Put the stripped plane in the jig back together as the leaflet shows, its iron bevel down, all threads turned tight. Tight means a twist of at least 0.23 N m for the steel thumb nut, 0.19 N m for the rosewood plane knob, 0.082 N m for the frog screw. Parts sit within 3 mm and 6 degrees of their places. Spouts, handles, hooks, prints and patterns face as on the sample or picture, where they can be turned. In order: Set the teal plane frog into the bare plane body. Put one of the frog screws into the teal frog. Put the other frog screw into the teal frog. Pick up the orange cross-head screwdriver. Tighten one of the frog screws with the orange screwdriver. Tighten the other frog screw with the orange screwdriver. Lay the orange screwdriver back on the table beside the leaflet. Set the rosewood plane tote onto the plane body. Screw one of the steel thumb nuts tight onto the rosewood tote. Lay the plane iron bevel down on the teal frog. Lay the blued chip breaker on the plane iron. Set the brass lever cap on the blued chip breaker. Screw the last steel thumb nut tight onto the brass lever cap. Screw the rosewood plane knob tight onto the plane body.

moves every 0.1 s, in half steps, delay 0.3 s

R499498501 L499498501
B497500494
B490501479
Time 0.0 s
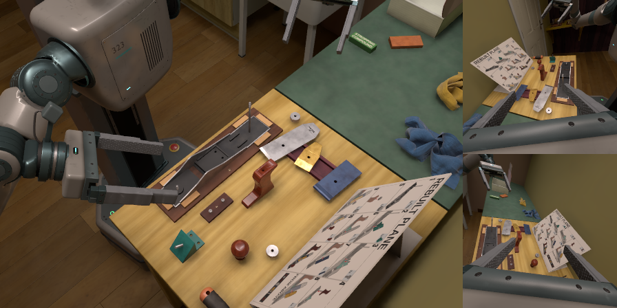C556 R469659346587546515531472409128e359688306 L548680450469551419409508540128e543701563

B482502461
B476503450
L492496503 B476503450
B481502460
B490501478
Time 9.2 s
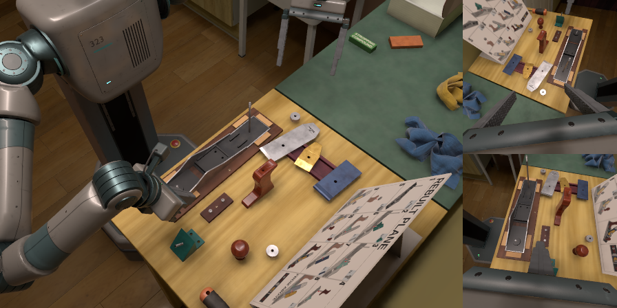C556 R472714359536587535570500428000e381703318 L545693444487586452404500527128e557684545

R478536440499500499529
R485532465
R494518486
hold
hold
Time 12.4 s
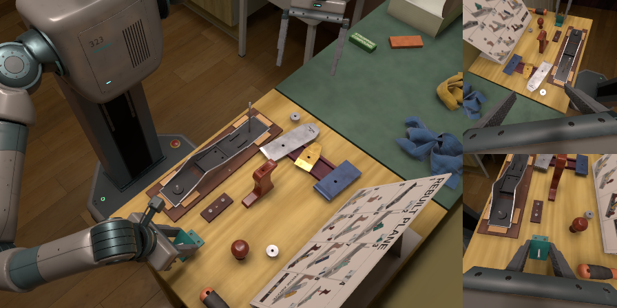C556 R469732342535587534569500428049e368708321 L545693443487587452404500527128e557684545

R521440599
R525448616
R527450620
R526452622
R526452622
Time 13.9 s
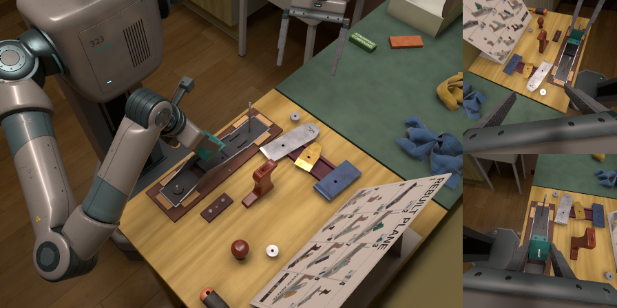C556 R483711400535587534569500428049e412699324 L545693444487586452404500527128e557684545

R499520501
R497506500
hold
R496496499
hold
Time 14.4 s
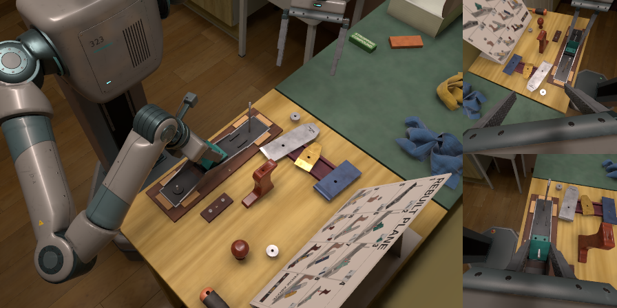C556 R483723401535587534570500428049e408708326 L545693444487586452404500527128e557684545

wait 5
R497496500
R497498500501500499500
R499502501
R499506501
R499508501
R497506500
R497506500
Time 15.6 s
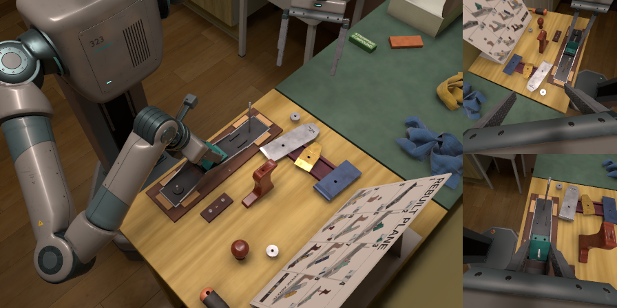C556 R483724400536587535570500428049e407709326 L545693443487586452404500527128e557684545

hold
hold
hold
R497496500
hold
hold
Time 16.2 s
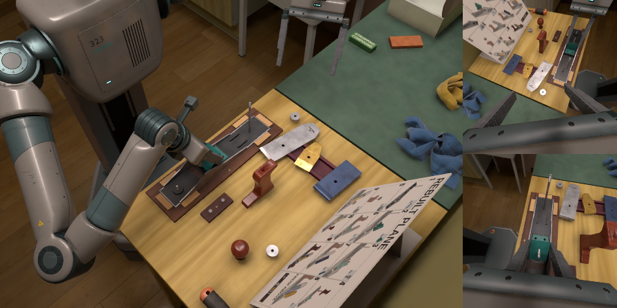C556 R483726401536587534570500428049e407710327 L545693444487586452404500527128e557684545

hold
R497498500500500500511
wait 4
R493492496
R487480491
R476458482
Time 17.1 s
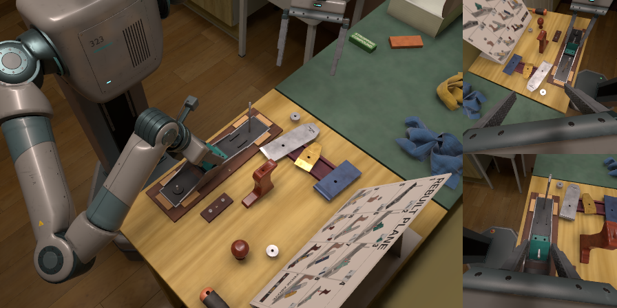C556 R483726401535587535570500428060e407710327 L545693444487586452404500527128e557684545

R473440473
R485436460492500506500
R504450447483500517500
R523486438475500526500e549406484
R533520433472500531500e543402485
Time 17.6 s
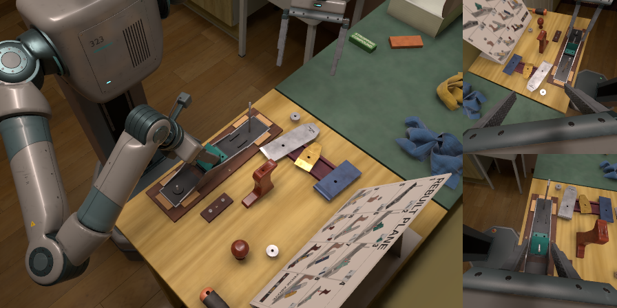C556 R480720398536587535570500428060e405706324 L545693443487586452404500527128e557684545

R535542427468500533500e540398488
R535550424468500533473e549404499
R531558429469500529500e549436508
R526562440473500524480e546458514
R517556459481500515500e533482514
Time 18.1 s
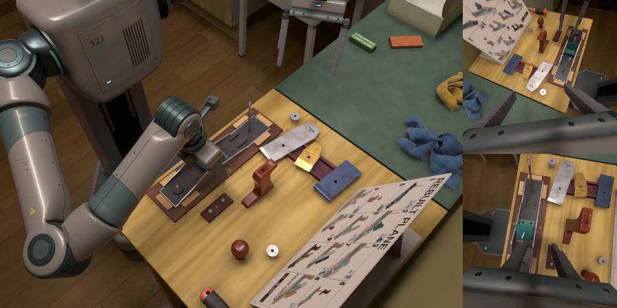C556 R485718384518597519570501428060e414686320 L545693444487586452404500527128e556683545

R510542474489500509500e519498509
R502524489495500503500
hold
hold
hold
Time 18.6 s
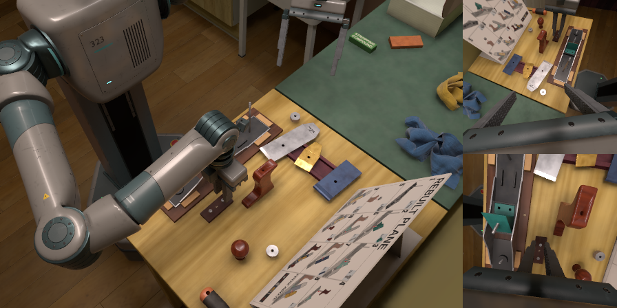C556 R491731372500600501570501428022e422677322 L545693444487586452404500527128e557684545

hold
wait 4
R497506500
R497514500
R497520500
R497520500
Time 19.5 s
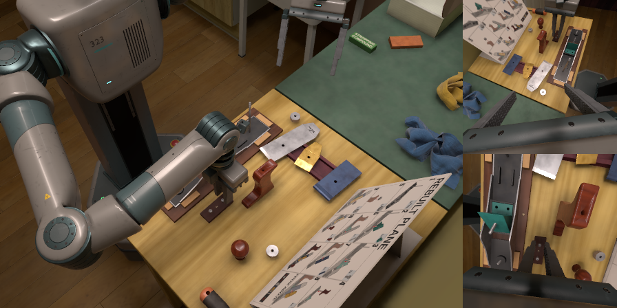C556 R491732372500600500570500428022e423677323 L545693444487586452404500527128e557684545

R497514500
hold
hold
R497498500500500500495
hold
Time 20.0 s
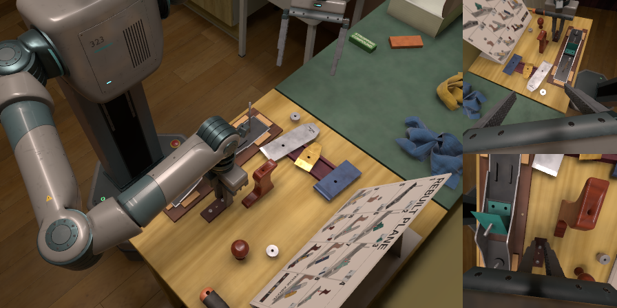C556 R491736372500600500570500428022e422680323 L545693444487586452404500527128e557684545

R497498500500500500495
hold
R497498500500500500496
hold
R499498499500500500497
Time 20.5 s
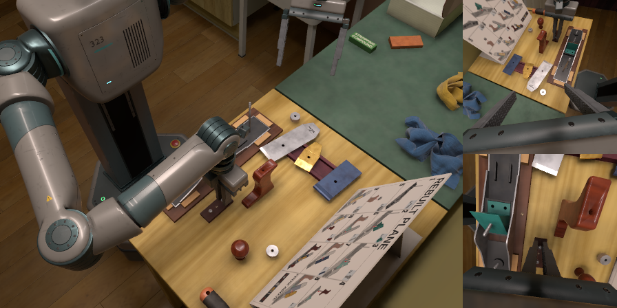C556 R491736372500600500570500428012e422680323 L545693444487586452404500527128e557684545

hold
R497498500
hold
hold
hold
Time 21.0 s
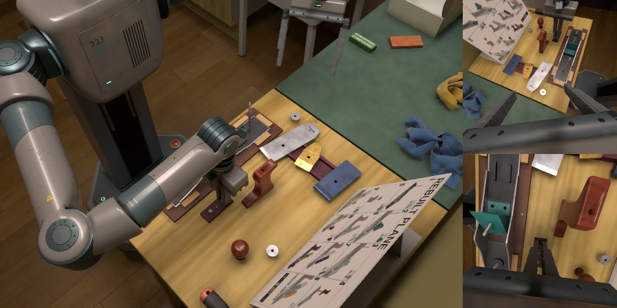C556 R491736372500600500570500428008e422680323 L545693444487586452404500527128e557684545

R497494500
R497488500
R497480500
R497474500
R499456504e508464500
R499436510499500501500e517432502
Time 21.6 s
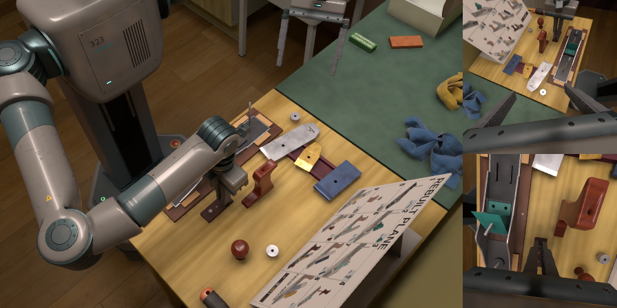C556 R491735372500600500570500428008e422679323 L545693444487586452404500527128e557684545

R501410525495500506500e536390511
R502392542491500510500e553362528
R506384556488500513500e565346547
R507392568490500515500e566350561
R508432582495500512500e565388566
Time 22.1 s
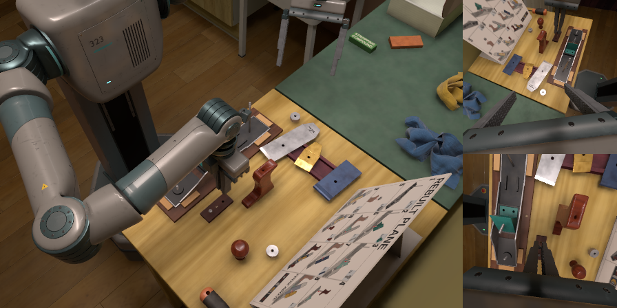C556 R491722374498600498570500428008e425668323 L545693443487587452404500527128e556683545

R506486596e561448557
R502542600505500494500e547508534
R496574592507500483500
R487584569509500478500
R481578545509500481500
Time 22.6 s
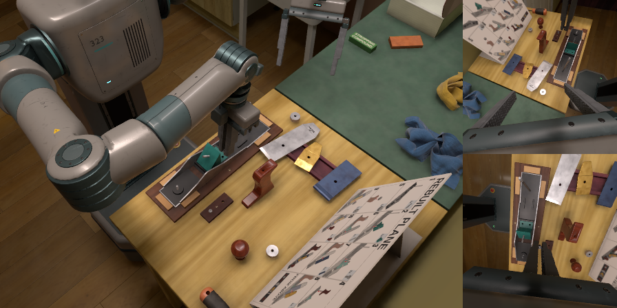C556 R493707390490599493570502428008e439640335 L545693444487586452404500527128e557684545

R481558518
R485542502502500494500
R490522496
hold
hold
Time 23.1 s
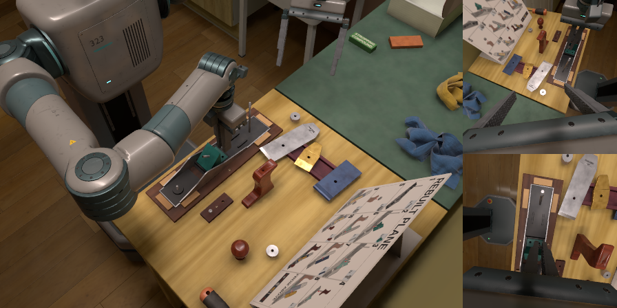C556 R491724404502600498569497428008e443650336 L545693443487586452404500527128e557683545

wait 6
R497500500
R497504500501500499500
R497508500
R497510500
R497510500
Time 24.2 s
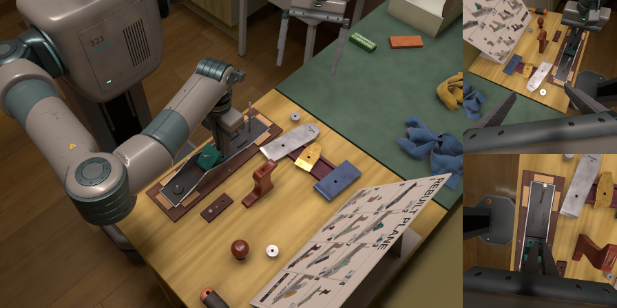C556 R490726403503600497569496428008e442652335 L545693444487586452404500527128e557683545

R497510500
R497512500
R497512500
R497512500
R497510500
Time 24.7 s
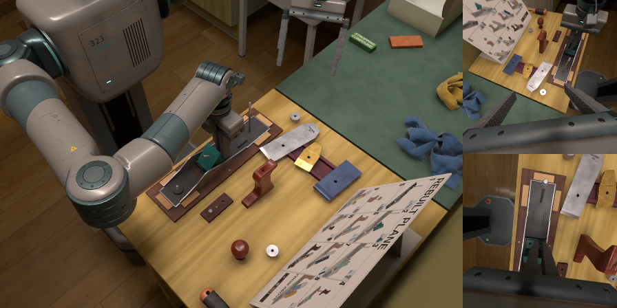C556 R490728403503600498569497428008e441653334 L545693444487586452404500527128e557683545

R497510500
R497508500
R497506500501500499500
R497498500500500500500
hold
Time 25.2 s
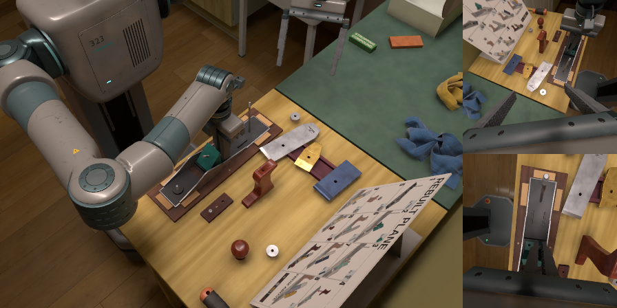C556 R490731403503600498569497428009e442655334 L545693444487586452404500527128e557683545

R497498500500500500500
hold
hold
hold
R497498500500500500504
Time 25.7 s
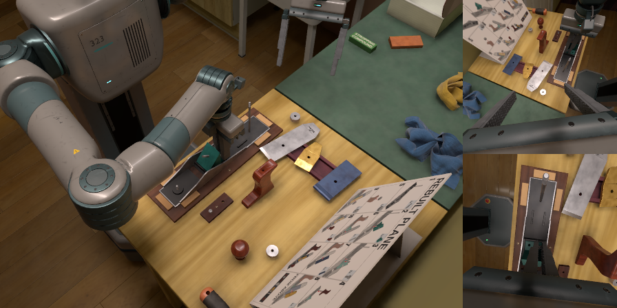C556 R490731403503600498569497428008e442656334 L545693444487586452404500527128e557683545

hold
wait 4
R497486500
R496470502
R496444502
R494426498
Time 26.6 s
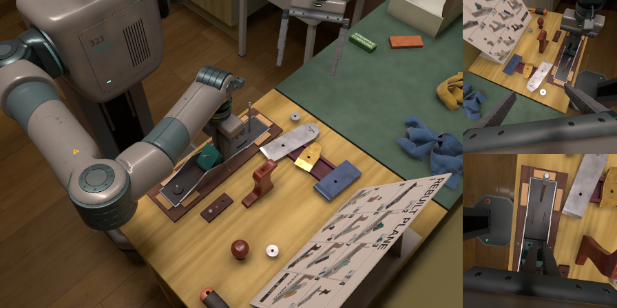C556 R490731403503600498570497428012e442656334 L545693444487586452404500527128e557683545

R490424475501504499500
R486440447501510501504
R481482416501516501500
R481522395501520501503
R479550382501522501500
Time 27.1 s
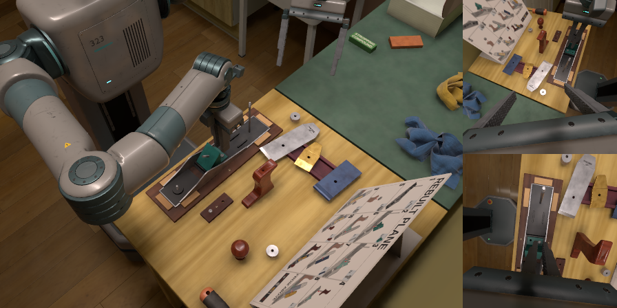C556 R490720402503600498569497428012e440648333 L545693444486586452404500527128e557683545

R479558382502522504500
R478556389502522504500
R482548403500520503500e439530470
R484536427500514500500e452516479
R490522451499510499503e471514488
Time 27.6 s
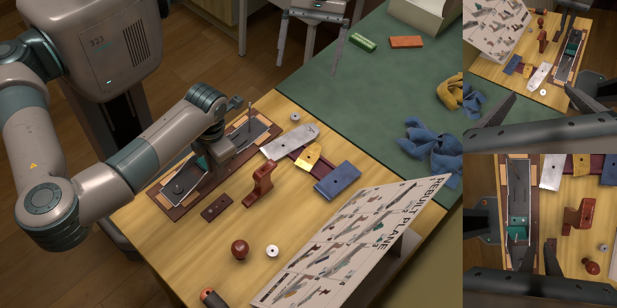C556 R487722382502600500559499419019e423653322 L545693443487586452404500527128e557683545

R493512475e483508493
hold
R497500497500500500500
hold
hold
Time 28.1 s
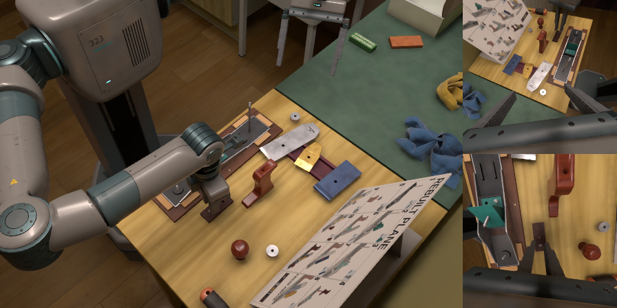C556 R483731364500600500549500413022e412658317 L545693444487586452404500527128e556683546

hold
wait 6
R497508500
R497516500
R497524500499500501500
R499522499
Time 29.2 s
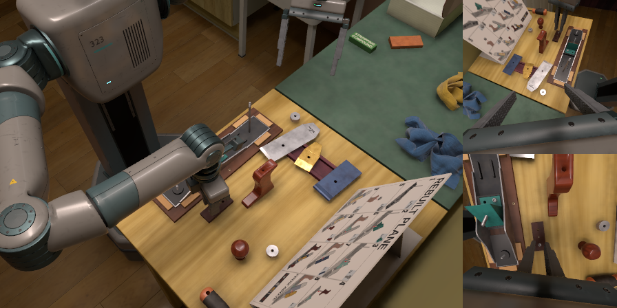C556 R483732364500600500549500413022e412658317 L545693444487586452404500527128e557684545

R499516499
hold
hold
R497498500500500500495
hold
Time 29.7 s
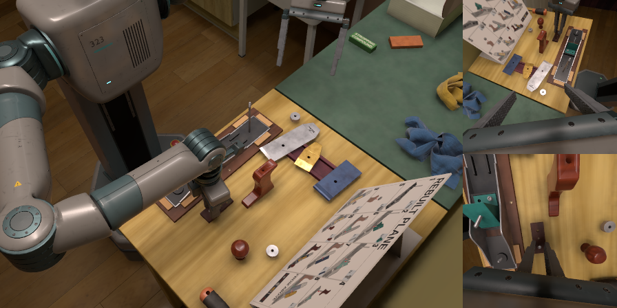C556 R483736364500600500549500413022e413660317 L545693443487586452404500527128e557684545

R497498500500500500495
hold
R497498500500500497496
hold
R497498500500500500497
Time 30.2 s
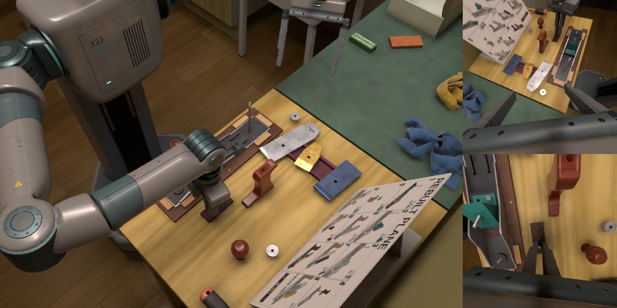C556 R483736364499600500549500413012e413660317 L545693444487586452404500527128e557684545

hold
R497500500500500500500
hold
hold
R497498500
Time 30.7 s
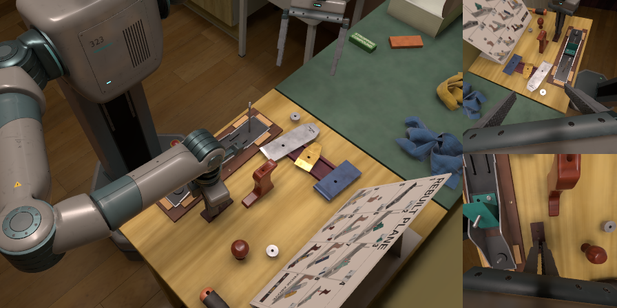C556 R483736364500600500549500413008e413660317 L545693444487586452404500527128e557684545

hold
R497496500
R497490500
R497484500
R497478500
R499466504
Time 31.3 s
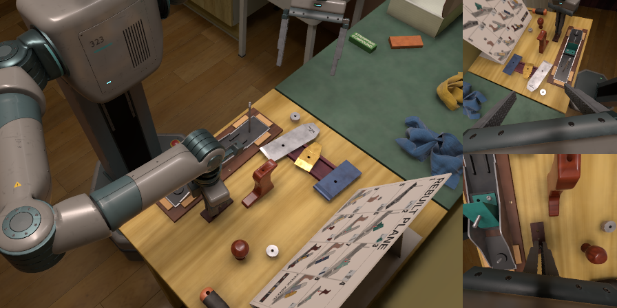C556 R483736364500600500549500413008e413660317 L545693444487586452404500527128e557684545

R501446511
R505426534500498497500
R509412562501496496500
R515410588502490494500
R520418606504484496500
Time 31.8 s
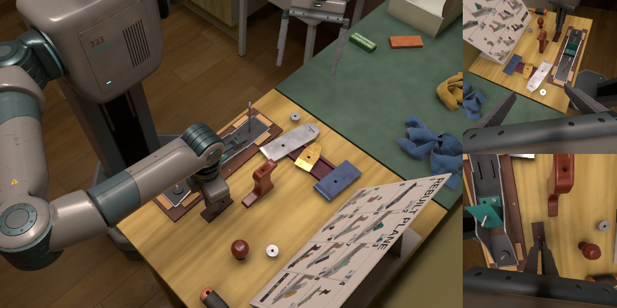C556 R484730365500600500549500413008e413657318 L545693443487586452404500527128e557684545

R521436618504474498500e576458544
R520456625503466500500e587466553
R513490624503468503500
R503530617500476506500
R491560594500486508500
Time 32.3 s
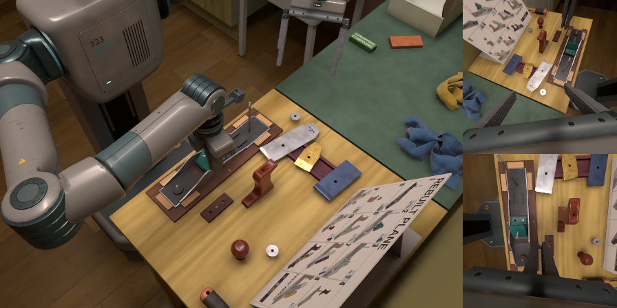C556 R488712383503600502557499418008e424646324 L545693444487587452404500527128e557684545

R483574565
R479568532502498504500
R479552508
R484532497
R490514496
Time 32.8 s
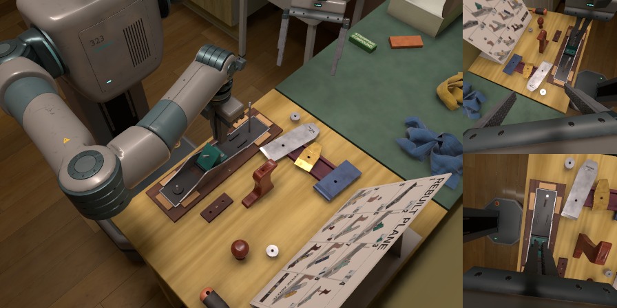C556 R489719407499600502570502428008e442648335 L545693444487586452404500527128e557683545

hold
hold
hold
hold
hold
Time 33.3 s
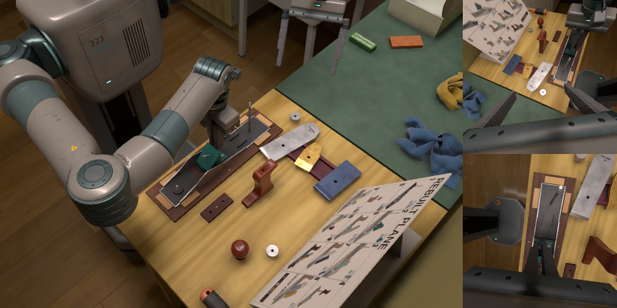C556 R486726408498600503570503428008e442653335 L545693443487586452404500527128e557683545

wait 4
R497500500
R497504500
R497510500
R496512502
R496512502
R497512500
R499512499
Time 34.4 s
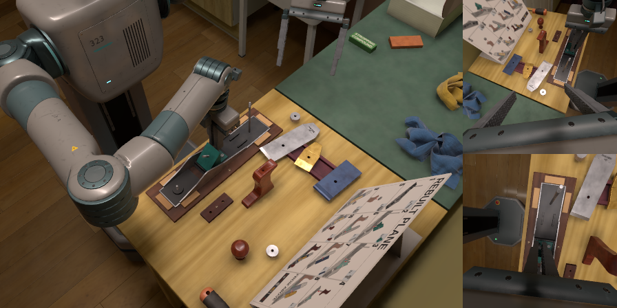C556 R486727408498600503570503428008e442654335 L545693444487586452404500527128e557683545

R499512499
R497512500
R497512500
R497510500
R497494500
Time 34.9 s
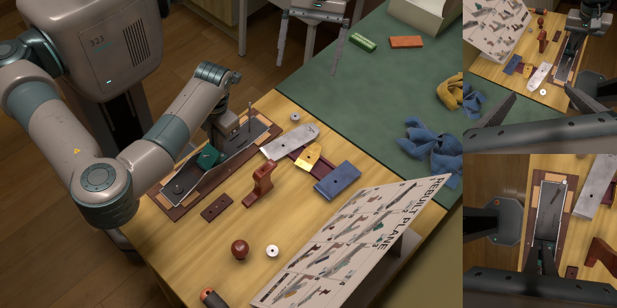C556 R486730408498600503570503428008e442656334 L545693444487586452404500527128e557683545

hold
hold
hold
hold
hold
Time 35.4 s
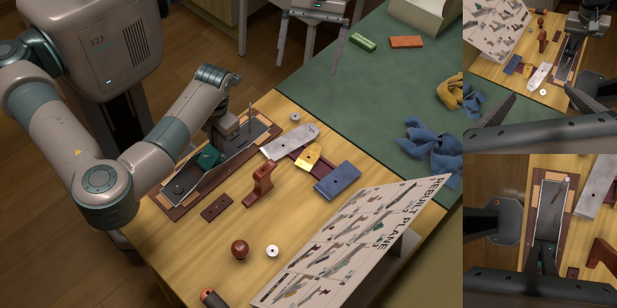C556 R486731408497600503570504428008e442657334 L545693444487586452404500527128e557683545

R499500499499500499505
hold
R499500499
hold
hold
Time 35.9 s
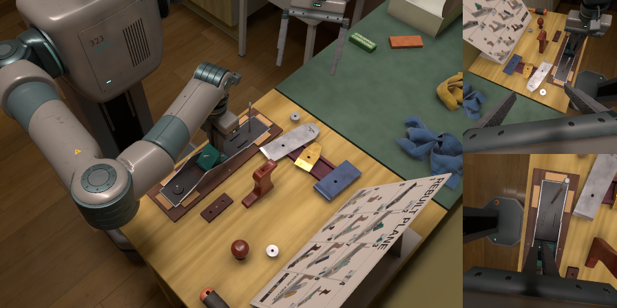C556 R486731408498600502570503428013e442656334 L545693444487586452404500527128e557683545

hold
R497486500
R497470500501500499500
R499446499
R498426493501498499500
R500416476499490499500
R500420455496480499500
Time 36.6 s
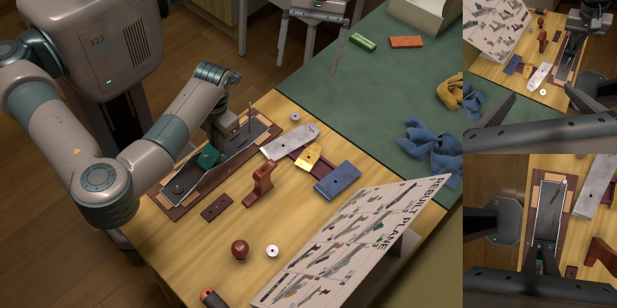C556 R486729408498600502570503428013e442655334 L545693444487586452404500527128e557683545

R501448429492470500500
R502480408489462501500
R504502396487458499500
R505510392486458498500
R504510394486456498500
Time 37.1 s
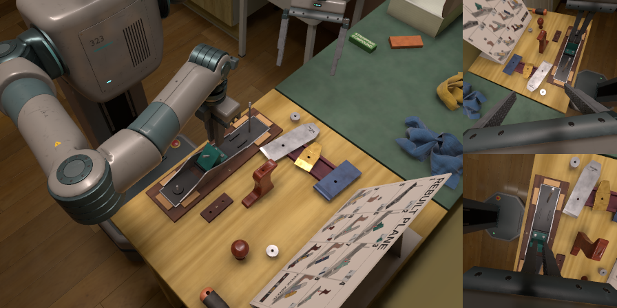C556 R487713401499600500577501436013e437646332 L545693444487586452404500527128e557683545

R504510394486456498500e452502473
R505510395486456498500
R506508393486456498500
R505510395484456500500
R506508393484456500500
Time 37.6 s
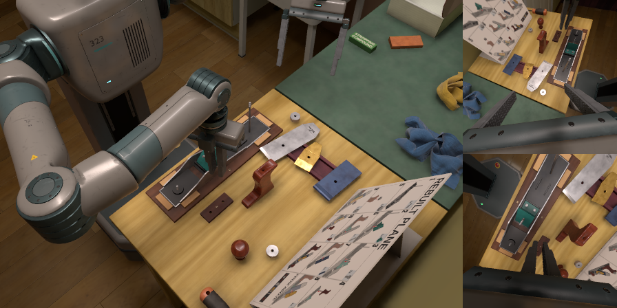C556 R488715377501600491593495465013e426647325 L545693443487586452404500527128e556683545

R505510395486456498500
R505508395486456498500
R505508395486456498500
R508508395486456498500
R508508395486456498500
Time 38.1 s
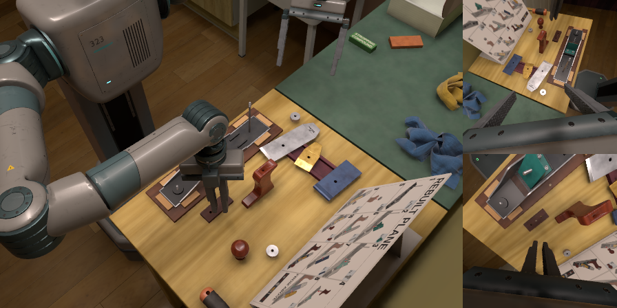C556 R490717353507598482600493499013e414649319 L545693443487586452404500527128e557684545

R507510396486456498500
R507508396484458497500
R507508396484458497500e457510488
R508508398486456498500e458508490
R508510398486456498529
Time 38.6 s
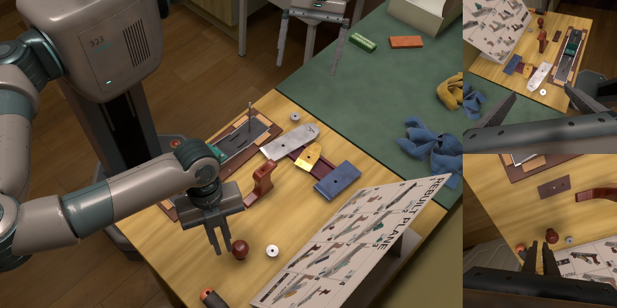C556 R492720330515596476594493533013e402652315 L545693443487586452404500527128e556683545

R506522406487460499500
R505532419489466498522
R502536443491476498500
R501532466494484498500
R499518486
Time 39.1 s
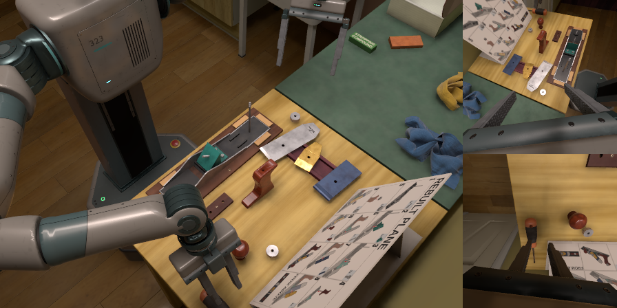C556 R494723307525593473578497563042e393654312 L545693444487586452404500527128e556683546

R498508496
hold
hold
hold
R500508497
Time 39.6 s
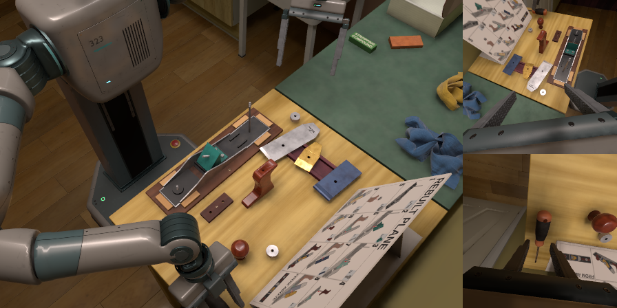C556 R495729299529591472570499572053e390659312 L545693443487586452404500527128e556683546

R504518493499502501500
R508530488
R511536488
R509536490
R507530493
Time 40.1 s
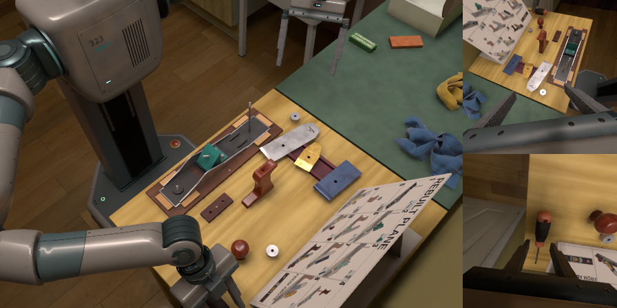C556 R495731298529591472570500571053e391659312 L545693443487586452404500527128e556683546

R502516494
hold
hold
R499498501500500500460
R499498501500500500460
